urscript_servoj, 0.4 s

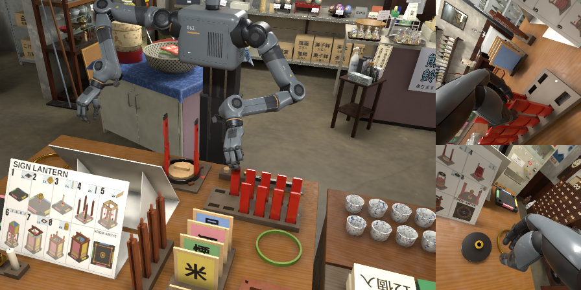R joints 36 98 -74 126 24 -46 97, 495 -372 208, 0 0 -100, 94 -34 0, 17, tips 17 30 123, 25 64 125, 6 63 125, -13 40 67. L joints 2 43 -32 116 -5 -77 44, 514 295 169, 2 35 -94, -99 -9 -6, 22, tips 17 -27 124, 25 -66 125, 6 -66 125, -13 -40 67. Torso joints 801. Base. Camera 1619 616 938, -81 -29 -51, -36 93 4
servoj([0.6233, 1.7132, -1.2910, 2.2069, 0.4157, -0.8060, 1.6901]) # right
rq_move(211) # right
set_thumb([0.017, 0.030, 0.123]) # right
set_index([0.025, 0.064, 0.125]) # right
set_middle([0.006, 0.063, 0.125]) # right
set_ring([-0.013, 0.040, 0.067]) # right
servoj([0.0371, 0.7495, -0.5513, 2.0299, -0.0938, -1.3445, 0.7685]) # left
rq_move(196) # left
set_thumb([0.017, -0.027, 0.124]) # left
set_index([0.025, -0.066, 0.125]) # left
set_middle([0.006, -0.066, 0.125]) # left
set_ring([-0.013, -0.040, 0.067]) # left
set_torso([0.801])
set_base([0.000, 0.000, 0.0000])

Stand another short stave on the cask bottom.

servoj([0.0309, 0.7391, -0.5655, 1.9964, -0.1146, -1.3107, 0.7808]) # left
rq_move(195) # left
set_base([0.000, 0.000, -0.0003])
